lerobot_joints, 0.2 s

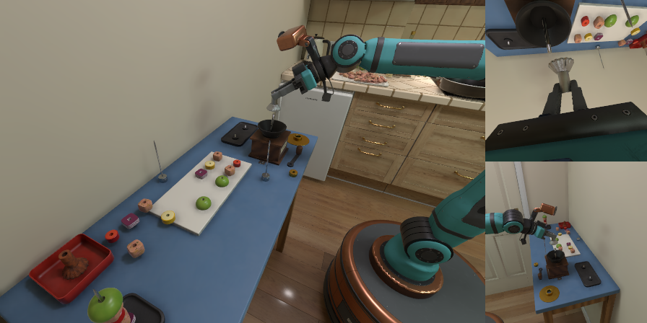R joints 3 -13 106 24 35 -29, 697 16 240, 81 19 -56, -22 97 1, 19. Camera 572 711 475, 25 -77 -59, -94 -33 3
{"j1.pos": 3.2, "j2.pos": -13.4, "j3.pos": 106.2, "j4.pos": 24.2, "j5.pos": 34.8, "j6.pos": -29.0, "grip.pos": 17}

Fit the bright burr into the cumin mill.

{"j1.pos": 5.0, "j2.pos": -13.4, "j3.pos": 107.9, "j4.pos": 26.2, "j5.pos": 33.6, "j6.pos": -31.8, "grip.pos": 0}
